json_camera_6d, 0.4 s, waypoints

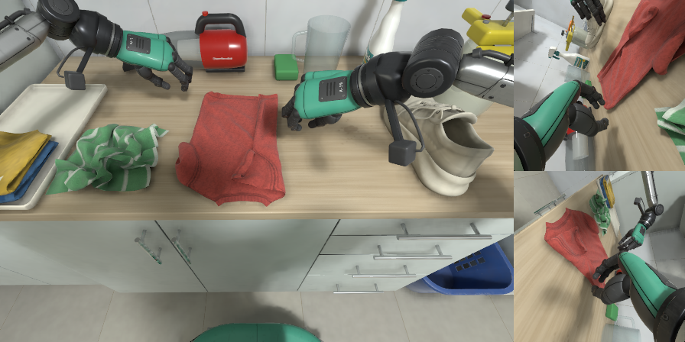R 94 -92 473, -1 12 99, -100 -8 0, 12, tips 15 34 124, 24 60 125, 6 61 125, -10 40 66, -21 39 59. L -190 -200 566, 12 20 97, -99 6 11, 27, tips 15 -26 124, 24 -68 125, 6 -68 126, -10 -40 66, -21 -39 59. Base. Head 0 46. Camera 1295, 0 -61 -80
{"right": {"position": [0.094, -0.092, 0.473], "rotation": [-0.075, 0.990, -0.122, -0.997, -0.075, 0.003], "gripper": 0.012, "thumb": [0.015, 0.034, 0.124], "index": [0.024, 0.060, 0.125], "middle": [0.006, 0.061, 0.125], "ring": [-0.010, 0.040, 0.066], "little": [-0.021, 0.039, 0.059]}, "left": {"position": [-0.190, -0.200, 0.566], "rotation": [0.040, 0.978, -0.206, -0.992, 0.064, 0.110], "gripper": 0.027, "thumb": [0.015, -0.026, 0.124], "index": [0.024, -0.068, 0.125], "middle": [0.006, -0.068, 0.126], "ring": [-0.010, -0.040, 0.066], "little": [-0.021, -0.039, 0.059]}, "base": [0.000, 0.000, 0.000], "head": [0.001, 0.801]}

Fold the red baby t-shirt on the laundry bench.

{"right": {"position": [0.084, -0.069, 0.460], "rotation": [-0.086, 0.988, -0.125, -0.996, -0.088, -0.015], "gripper": 0.012, "thumb": [0.015, 0.033, 0.125], "index": [0.024, 0.061, 0.125], "middle": [0.006, 0.061, 0.125], "ring": [-0.010, 0.039, 0.066], "little": [-0.021, 0.039, 0.060]}, "left": {"position": [-0.182, -0.212, 0.583], "rotation": [0.064, 0.977, -0.202, -0.990, 0.088, 0.111], "gripper": 0.028, "thumb": [0.015, -0.025, 0.124], "index": [0.024, -0.069, 0.125], "middle": [0.006, -0.069, 0.125], "ring": [-0.010, -0.040, 0.066], "little": [-0.021, -0.039, 0.059]}, "base": [0.000, 0.000, 0.000], "head": [0.002, 0.801]}
